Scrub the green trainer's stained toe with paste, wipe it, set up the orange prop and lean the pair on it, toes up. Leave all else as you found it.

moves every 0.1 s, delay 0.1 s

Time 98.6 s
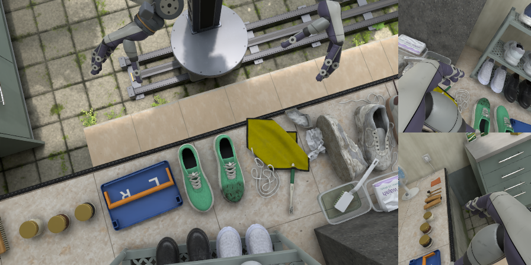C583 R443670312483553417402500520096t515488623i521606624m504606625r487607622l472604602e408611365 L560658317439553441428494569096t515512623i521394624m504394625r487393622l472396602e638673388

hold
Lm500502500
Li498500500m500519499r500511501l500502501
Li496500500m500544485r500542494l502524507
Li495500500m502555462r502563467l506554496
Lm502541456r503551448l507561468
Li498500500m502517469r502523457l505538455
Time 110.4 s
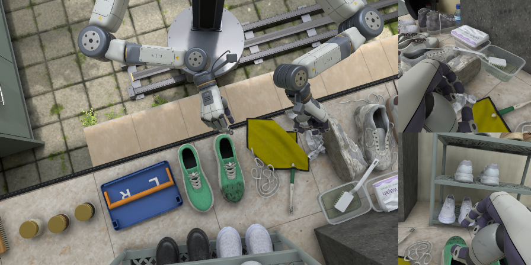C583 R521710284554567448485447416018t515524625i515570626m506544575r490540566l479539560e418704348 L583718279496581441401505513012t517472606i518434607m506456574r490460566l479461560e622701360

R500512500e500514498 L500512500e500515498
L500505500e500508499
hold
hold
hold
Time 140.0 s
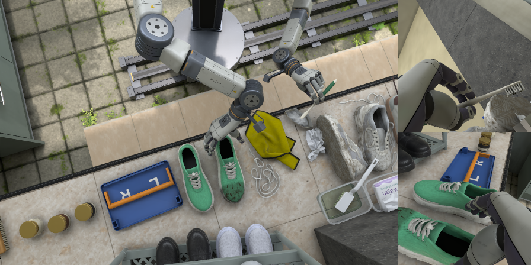C583 R519735270517586452406500467096t515488623i521606624m504606625r488606621l472601604e465678341 L605743313557513419503598517006t515466624i524445625m507444625r490457555l478458550e608760435

R507535490t500506501m500495500r500495500l500496502e515540500 L502521499502502500500m500504498e502498501
R507534489500502500500i500497500m500495500r500494500l500497501e515540502 L502522499502502500500e504497500
R504528490i500495500m500495500r500494500l500497501e514535503 L501518500t501491497
R503522491m500495500r500494500l500498501e512528504 L501512500
R502515494t500500499i500496500m500495500r500494500l500491502e509518503 L500507500503500497500
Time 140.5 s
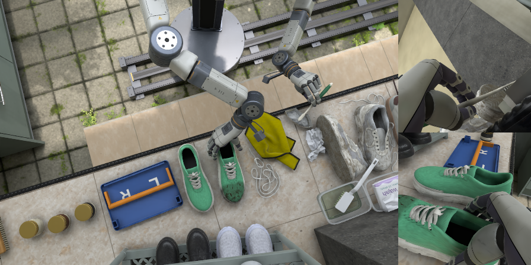C583 R522750266515587453405500470084t515497626i521595626m504598625r488596621l472594607e472695341 L605752313554515417503598519006t516466624i523445626m507444625r490457555l478458551e610759435

Rt500502499i500496500m500495500r500494500l500490502 L500503500508500493500t502489497
Rt500503500i500495500m500495500r500494500 L500500500511501491500t502487496i499507497m499505498
Rt500504500i500501500m500495500r500495500l500497500 L500500499512501490500i499508497
Rt500505500i500502500m500495500r500499500l500501500e499506500 L500499499512501490500
Rm500495500 L499500500511500490500t500487496i498510496m500503498
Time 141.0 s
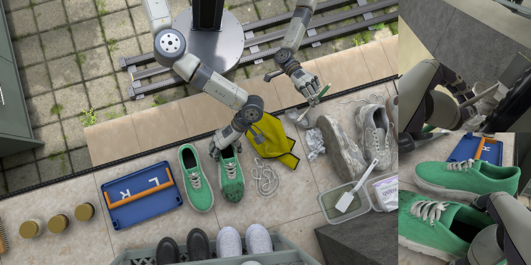C583 R523753264515587452405500470075t515500625i521590625m504590625r488588621l472584609e474699342 L605754313556519419514594532006t517466624i524444626m506445625r490457555l478458550e613756437

Rt500504500m499500500e500508500 L499500500508500492500t499487496m500502499
Rt500504500m500501500
Rt500505500 L501500500502500499500
Rt500501500e500506500 Lt497486496
Rt500511500i500494501m500496500r500498500
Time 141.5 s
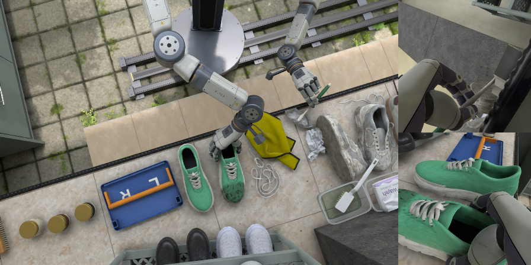C583 R523753264515587452405500470070t515506624i521592625m504589625r488588621l472586609e473702343 L605754313558523422524587543006t518466624i523443626m506446624r490457555l478458550e615754438

Rt501524498i500487500m500493499r500497500
Rt502533496i500483500m500490499r500495500 L500501500497500503500t496488496i499510497m501500500
Rr500495500 L500501500491500507500t496489496i499509497
Rt501531494i500483499m500488499r500495500l500498500 L500501500487500510500t496490497
Rr500495500 L500501500487500512500t496491497m499500500
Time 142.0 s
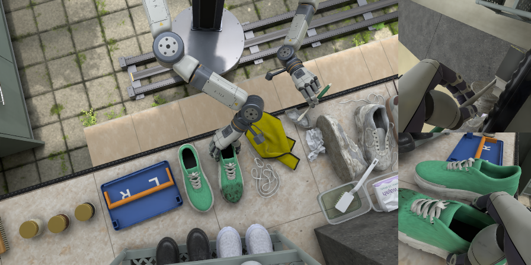C583 R523753264515587452405500470061t516511625i521587626m504587625r488586621l472586609e473704343 L605754313557521421520590538006t517465625i524443626m507445625r490457555l478458550e614755438

Rr500495500 L500494500489499510500t497492497i498508497m499500500
Rr500495500l500498500 L499484500492498507500
L498476500494498504500m500503499
L498474500494498503500t501489497i499507498m500506498
L499480501496498502500t502486496i499508497m500507497
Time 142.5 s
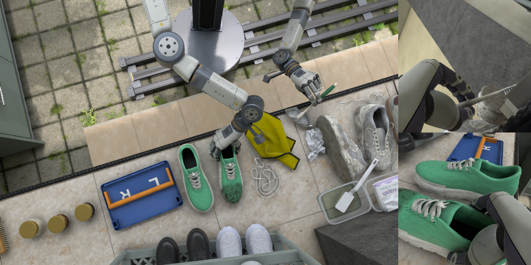C583 R523754264515587452405500470058t516513625i521586626m504585625r488584622l473583609e473704343 L605748313556515418505598521007t513465624i523445625m506442626r490457555l478458550e610759435

Lt503486496
L500498500
Lt502488496i498506497
Lt502489497m499505498
R499497501 L498497500t502490497i498506498
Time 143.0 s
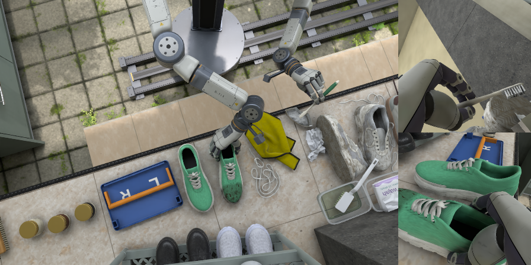C583 R523754264515587452405500470057t516513625i521586626m504585625r488583622l473582609e473704343 L605743313557513419503598518006t514465624i524446625m507443626r490457555l478458550e608760435

R497485507500498500500t499528494r500495500l500501500 L491487499t502489497
R493475515500495500500 L484478498499501500500m500506497
R483477525500490500500 L478476498498501501500t502488496i499507497
R475487532500485500500 L474480498498501502500t502489497m500505498
R469495537500482500500e429497498 L469487497497503503500
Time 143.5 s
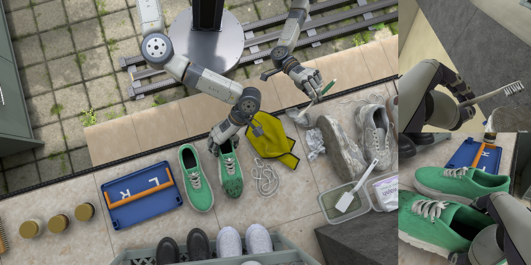C583 R520746270518587454407500463057t515512624i521585626m504585625r487583622l473583609e462701340 L599736313556512418502599517006t514465624i523445625m507444625r490457555l478458550e606762433

R468499539500481500500e430496504 L465493497496504504500
R467501540500480500500e432498510 L464498498494505505500
R467501540500480499500e434498515 L463501497494505505500
R467502540500480499500e436498520 L462502497494505505500t503490497i499506498
R469503538500481500500e442499523 L462502496494505506500
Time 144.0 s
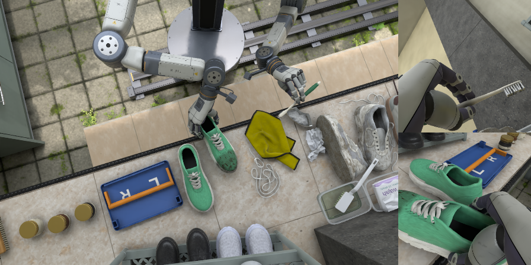C583 R504745290533587462425500434057t515512624i521585626m504585625r487583622l473583609e427699342 L581732311550510414496600509006t514466624i524445625m507444625r490457555l478458550e596768427

R477508529500486500500e458502520 L463502496494505506500
R486514518500491500500e475505514 L463503496495505505500m499504498
R494518507e489507507 L464503494495505504500
R498518502e497509503 L465504492496504504500t502491497
R500511500e500507501 L467505489497503503500
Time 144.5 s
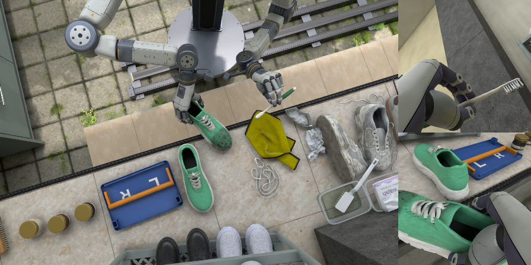C583 R493751303540587470441500419057t514512624i521585626m504585625r487583622l473583609e408701350 L561733308542505409487599499006t516466624i524445625m506444625r490457555l478458550e585772419

Re500502500 L469506487498502502500e485502476
L471507485t502488497m500504498e490500471
L472508483t502486496i498508497m500505497e492498469
L472508482e493496466
L474507483t502487496e495494466
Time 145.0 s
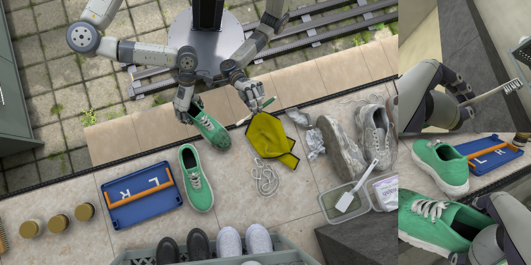C583 R493754303540587470440500420057t515512624i521585626m504585625r487583622l473583609e408702351 L545737301539503408484599496006t516466624i524445625m506444625r490457555l478458550e577773406

L484505489t502488496e498495478
hold
hold
hold
hold
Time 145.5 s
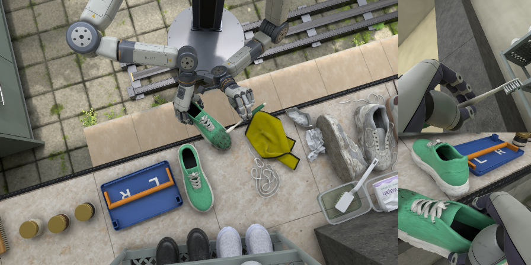C583 R493754303540587470441500420057t515512624i521585626m504585625r487583622l473583609e408702351 L538739296539503408484599496006t516466624i524445625m506444625r490457555l478458550e576771397

L495508496502502497500
L490516493504504494500
Rt502528494m501491498r501495499l500499500 L488520492506505492500
L489518493506505492500
L493511496508503490500
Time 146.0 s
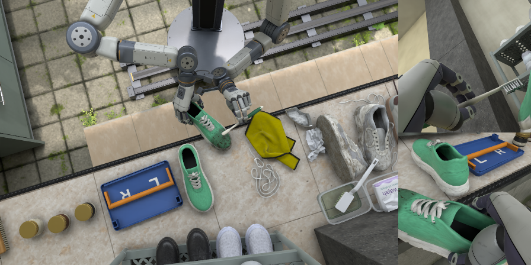C583 R493754303540587470441500420057t515512624i521585626m504585625r488583622l473583609e408702351 L534744294535505406491600502006t516466624i524445625m506444625r490457555l478458550e577771397

L497504498510501487500
L500501500511501485500t501487496m500504499
L500501500511501484500
L500502500511500485500
L498500498512500485500t498487496m500501499
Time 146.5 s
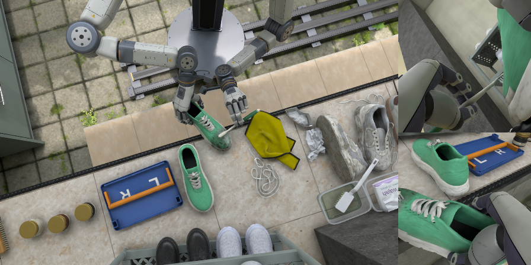C583 R493754303540587470440500420057t516512624i521585626m504585625r488583621l473583609e408702351 L533747293534513407514597519006t518466624i524443626m507446624r490457555l478458550e581771399

L491496492513500485500
L483490486514500485500t497489496i498510496m500499500
L477489481514500485500t497489497e480499481
L479492483512500487500e489495473
L494499495503500496500t497488496i498511496e504496487
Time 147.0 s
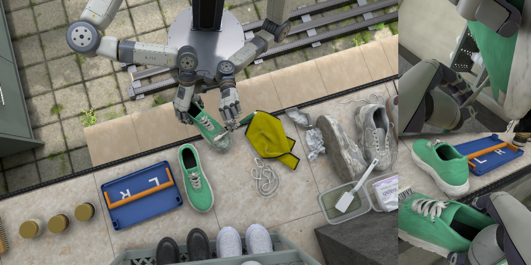C583 R493754303540587470440500420057t516512624i521585626m504585625r488583621l473583609e408702351 L527745288540525412537584540006t518466624i524442626m507446624r490457555l478458550e577771396

L512506510494500507500t498487496m500501500e516500508
L522511518488500513500t498488496
L524513519486500514500t497489496i498511496
L523516519486500513500
L519515516487500511500t497490496m499500500
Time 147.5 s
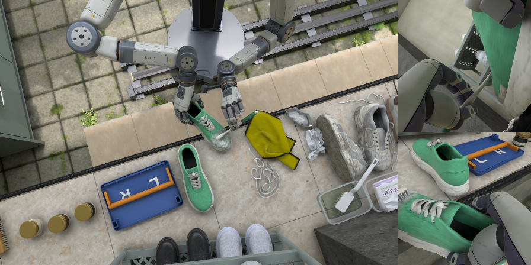C583 R493754303540587470441500420057t516512624i521585626m504584625r488583621l473583609e408702351 L531747291537520410529590532006t518465624i524442626m507446624r490457555l478458550e583770398

L504504504497500503500
L489491490508500493500t497488496
R500500500 L480484483513500487500t497486496i498513496m500504498
Rt499528495i499486499m500491499l500501500 L478487482514500486500t497484495i498514495m500506497
L477490481514500486500
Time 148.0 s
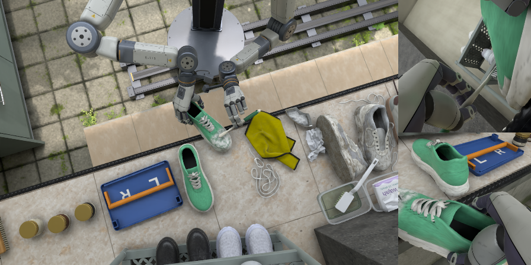C583 R493754303540587470440500420057t516512624i521585626m504584625r488583621l473583609e408702351 L531747291538520410529590532006t517465624i523442626m506446624r490457555l478458550e582771399

L480493483512501487500i498512495m500503498e486496478
L495499496503501496500t497487495i498511496m500501499e503496491
L513505511493500506500t497488496i498510496e516499509
R501500500500499500500 L523511519488500513500t497489496
L524513519486500514500
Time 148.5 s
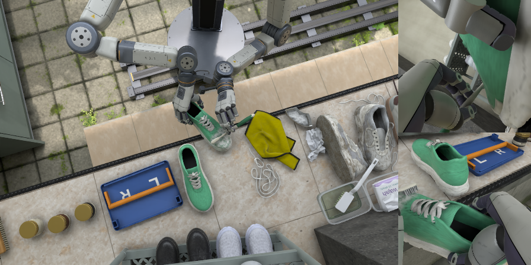C583 R493754303540587470440500420057t515512624i520585626m504584625r488583621l473583609e408702351 L526745288540525412538583541006t517465624i523442626m506446624r490457555l478458550e579770394

L522516518486500514500t496488496
L519516517486500513500t496487496i498513495m500503499
R500500500 L512510511487499513500t496486495
L505502504489498514500
L500497500489498515500
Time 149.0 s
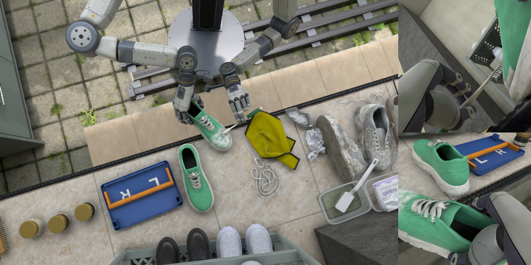C583 R493754303540587470441500419057t515512624i520585626m504585625r488583621l473583609e408702351 L536751296535512407515597518006t516465624i523443626m506447624r490457555l478458550e586770401

L500496499490498515500
L501492494492497513500t500487496i499510496
L502488489494497511500t501489497i499508497
L501491491497499507500t503491498i499506498m499504498
Li499505498
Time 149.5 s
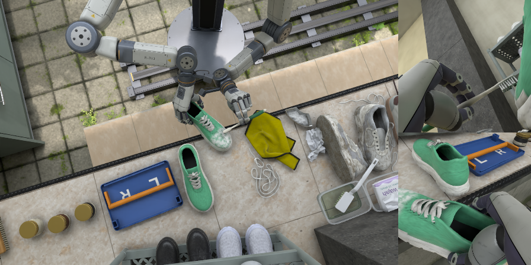C583 R493754303540587470441500419057t515512624i520585626m504585625r488583621l473583609e408702351 L537747294537505407490600502005t512466624i524446625m507445625r490457555l478458550e578771396

L500499500500500500500
Lt503491498m500503499
R500500500500500500500
L498500499502499498500t503492498i498505499
L495501497505498494500
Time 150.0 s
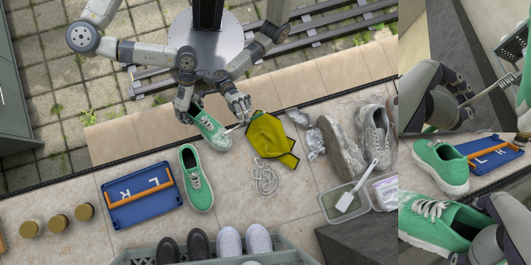C583 R493754303541586470441500419057t515512625i520585626m504585625r488583621l473583609e408702351 L537746293537505407488599501006t513466625i524445625m506445625r490457555l478458550e577771396

L493501496507497491500m500502499r500500501l501500501
L492501495508497491500t502493498i499505498
L494500496509498490500t502494498i500504498r500501502l501500502
L497501498509502490500t503495498m500501499l500501502
L500501500508504489500r500501502
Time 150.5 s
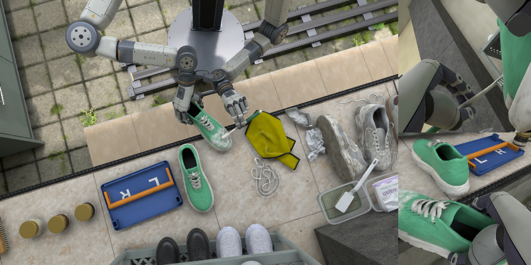C583 R493754303541586470441500419057t515512625i520585626m504585625r488583621l473583609e408702351 L534747291542511410502599513006t514466625i524444626m506445624r490457557l479459552e575771395

L501501501508505489500t502492498i499505498m500502499
L501501501509505490500t502488497i498507498m500503499r500500499
L500501501509505490500t501486496i498509497m500504498r500499498l500499499
L496498496510504489500i497510496
L487493488512502487500t500486495i497512495m499504498l500499498
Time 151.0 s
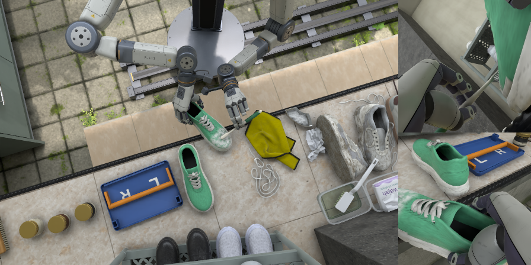C583 R493754303541586470441500419057t515512625i520585626m504585625r488583621l473583609e408702351 L534748291538518409521594527006t517465624i524443626m506446624r490458557l478459553e582770399

L479490482514501486500t499485495i498511496
L475490480514501485500i498512496m500503499r499500499e482497476
L486496489e495496481
L505503504498500502500e509499501
L519508515490500511500t499487496i498511496
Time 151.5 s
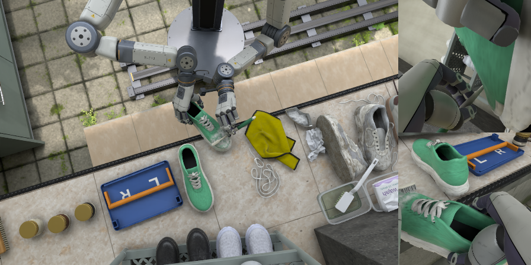C583 R493754303540586470441500420057t515512625i520585626m504585625r488583621l473583609e408702351 L525744284541528413541580544006t517465624i524443626m506447624r490457556l478458551e577770391

L524511519487500514500t498488496i498511496m500502499
L523514519486500514500r500499500
L522517518486500513500t498489496i499510496
L512510510t498489497m500501500
L496497496503500497500
